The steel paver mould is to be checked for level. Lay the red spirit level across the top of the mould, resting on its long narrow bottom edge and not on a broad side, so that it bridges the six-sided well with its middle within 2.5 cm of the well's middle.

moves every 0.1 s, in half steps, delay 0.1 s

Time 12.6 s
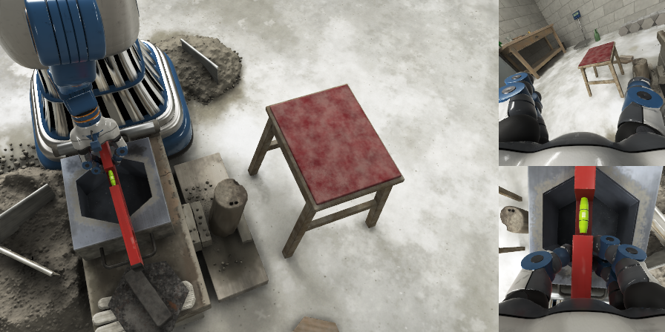C562 R422731374519590461406505465016t500481615i516519617m485520617e439615364 L468699537569507428431535437114t500572616i515429617m485429617e386638604

R492506498
hold
hold
R501498502494504499500
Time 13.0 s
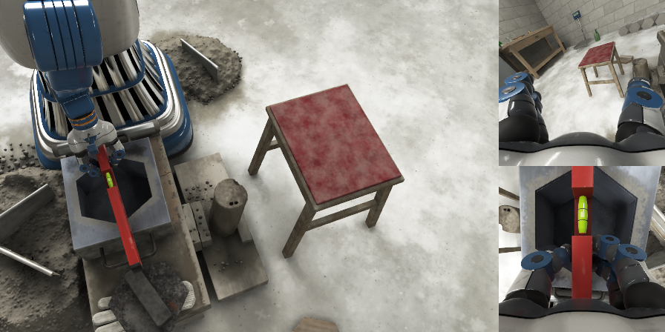C562 R421732373519590461406505465016t500481615i516519616m485521617e437617364 L468699537569507428431535437114t500572616i515429617m485429617e386638604

R502498503491508497500
R502498503491510497500
R501498502492508496500
R501498502493504497500
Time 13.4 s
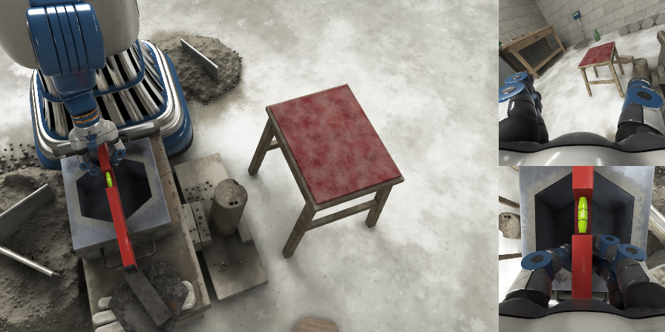C562 R421732374518588456405505470016t500481615i516519617m485521616e437620364 L468699537569507428431535437114t500572616i515429617m485429617e386638604

hold
hold
Rt499513493i499486492m503488495
hold
